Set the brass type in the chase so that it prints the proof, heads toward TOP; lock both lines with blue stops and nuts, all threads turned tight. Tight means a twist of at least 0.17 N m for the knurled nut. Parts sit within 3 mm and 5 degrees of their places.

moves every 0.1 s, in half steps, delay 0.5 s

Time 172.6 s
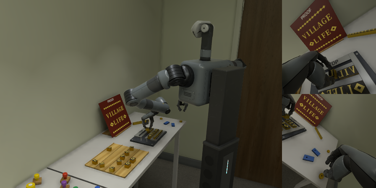C516 R586675754498600501410498544016t517531624i525563625m506563625r487541567e680577721 L514691691507600497598493481011t517472623i525436625m506455563r487458557e486611617

L498506496501502498500
L498510496
L498510499
L500510500
L502510501
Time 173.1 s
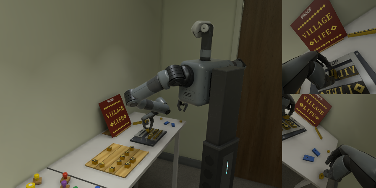C516 R586675754498600501410498544016t517531624i525563625m506563625r487541567e680577721 L514692691507600497598493481011t517472623i525436625m506455563r487458557e487612617

L502510501
L499508502
L499508502
L502512501502500507500
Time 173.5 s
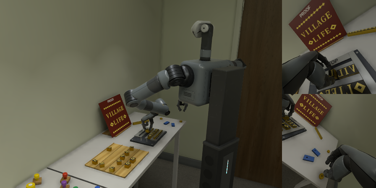C516 R586675754498600501410498544016t517531624i525563625m506563625r487541567e680577721 L514694691507600497598492481011t517472623i525436625m506455563r487458557e487612617

L503514500504500511500
L497498500498500496500
Li499507498r500499500
hold
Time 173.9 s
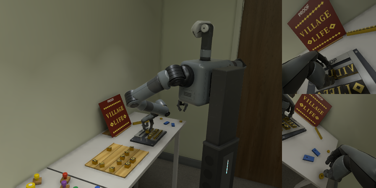C516 R586675754498600501410498544016t517531624i525563625m506563625r487541567e680577721 L514695691507600498598492480011t517473623i525436624m506455563r487458557e488613617

hold
hold
hold
L500490500
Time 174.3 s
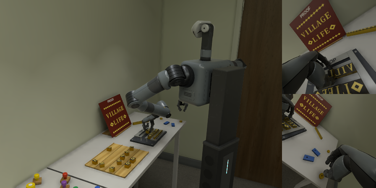C516 R587675754498600501410497544016t517531624i525563625m506563625r487541567e680577721 L514696691505600498598495480011t516474624i525437624m506455563r487458557e488614617

L500482500
L500480500
L500484500
L500490500
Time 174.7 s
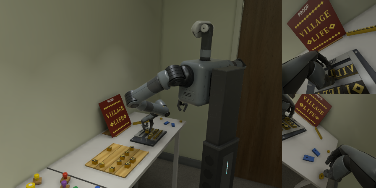C516 R586675754498600501410498544016t517531624i525563625m506563625r487541567e680577721 L514696691507600498598493480011t516473624i525436624m506455563r486457557e488614617

hold
L500498500
hold
L501500498500502500500
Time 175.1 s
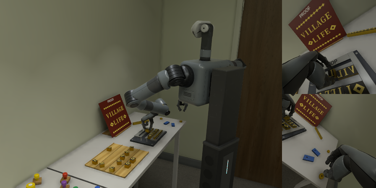C516 R586675754498600501410498544016t517531624i525563625m506563625r487541567e680577721 L514693691507600498598493481011t516473624i525436624m506455563r486457557e487613617

L503500497500508497500
L502502494500512497500
L501506496
L501510498
L502512501500502500500
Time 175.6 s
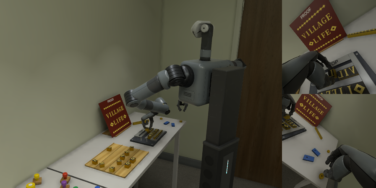C516 R586675754498600501410498544016t517531624i525563625m506563625r487541567e680577721 L514692691507600498598493481011t516473624i525436624m506455563r486457557e487612617

L502510501e500498506
L500510500
L499510502
L499508502
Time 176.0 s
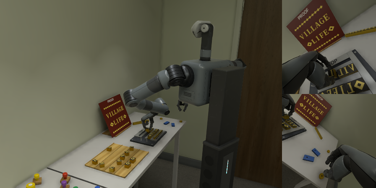C516 R586675754498600501410498544016t517531624i525563625m506563625r487541567e680577721 L514693691508600497596491475011t516473624i525436624m506455563r486457557e486612615

L500506503502500501500
L504508501504500508500
L506512500505498512500
L506516500505498512500
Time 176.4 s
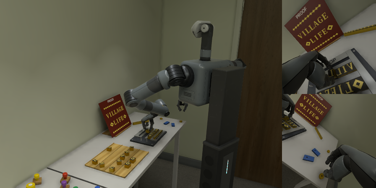C516 R586675754498600501410498544016t517531624i525563625m506563625r487541567e680577721 L514695691508600497596491474011t516473624i525436624m506455563r486457557e487612616

L499498502498500496500
hold
hold
hold
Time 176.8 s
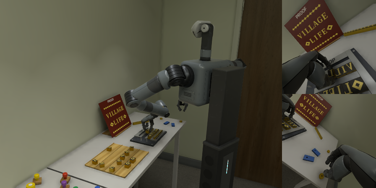C516 R586674754498600501410498544016t517531624i525563625m506563625r487541567e680577721 L514696691505600498596494474011t516473624i525436624m506455563r486457557e488613617

hold
hold
L500490500502500501500
L500480500
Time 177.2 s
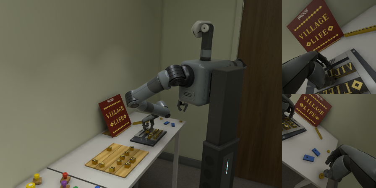C516 R586675754498600501410498544016t517531624i525563625m506563625r487541567e680577721 L514696691504600499597495474011t516473624i525435625m506455563r486457557e488614617

L497478500
L500480500
L501488498
hold
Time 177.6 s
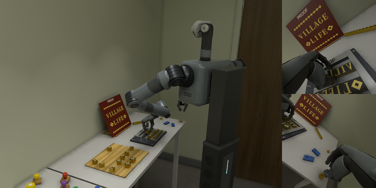C516 R586675754498600501410498544016t517531624i525563625m506563625r487541567e680577721 L514696691505600499597495474011t516473624i525435625m506455563r486457557e488614617

L500498500
hold
L500500500498502499500
L498502499497508495500
